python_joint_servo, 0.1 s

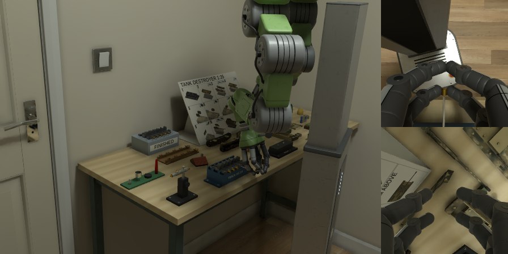R joints 60 -19 66 58 131 133 -136, 282 -541 137, 0 0 -100, -89 -46 0, 29, tips 18 -22 146, 18 23 147, -18 22 147, -18 -22 147. L joints -54 -61 55 94 66 -135 1, 88 80 62, -38 11 -92, 27 96 0, 0, tips 18 8 146, 18 -5 146, -18 -10 147, -18 10 147. Torso joints 804. Base. Camera -281 1338 658, 43 -84 -33, -88 -47 3
right.servo_j([1.041, -0.331, 1.151, 1.018, 2.291, 2.317, -2.374])
right.gripper.move(0.029)
right.move_thumb(0.018, -0.022, 0.146)
right.move_index(0.018, 0.023, 0.147)
right.move_middle(-0.018, 0.022, 0.147)
right.move_ring(-0.018, -0.022, 0.147)
left.servo_j([-0.949, -1.063, 0.964, 1.644, 1.143, -2.363, 0.018])
left.gripper.move(0.000)
left.move_thumb(0.018, 0.008, 0.146)
left.move_index(0.018, -0.005, 0.146)
left.move_middle(-0.018, -0.010, 0.147)
left.move_ring(-0.018, 0.010, 0.147)
torso.move(0.804)
base.move(0.000, 0.000, 0.000)

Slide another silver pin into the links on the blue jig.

right.servo_j([1.041, -0.330, 1.150, 1.018, 2.292, 2.317, -2.374])
right.move_thumb(0.018, -0.023, 0.146)
right.move_middle(-0.018, 0.023, 0.147)
left.servo_j([-0.939, -1.055, 0.967, 1.634, 1.145, -2.369, 0.013])
left.move_thumb(0.018, 0.005, 0.145)
left.move_index(0.018, -0.001, 0.144)
left.move_middle(-0.018, -0.003, 0.145)
left.move_ring(-0.018, 0.003, 0.145)
